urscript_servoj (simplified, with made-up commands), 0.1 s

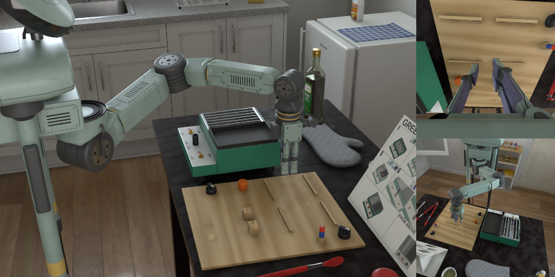R joints -39 105 89 89 75 91 -44, 774 -62 141, 0 0 -100, -11 -99 0, 28. Torso joints 618. Base. Camera 150 -1312 939, 27 85 -45, 95 -31 -4
servoj([-0.6863, 1.8379, 1.5569, 1.5571, 1.3026, 1.5868, -0.7645])
rq_move(195)
set_torso([0.618])
set_base([0.000, 0.000, 0.0000])

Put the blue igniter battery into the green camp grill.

servoj([-0.5666, 1.8313, 1.5823, 1.5113, 1.3090, 1.5741, -0.8333])
set_base([0.000, 0.000, 0.0001])
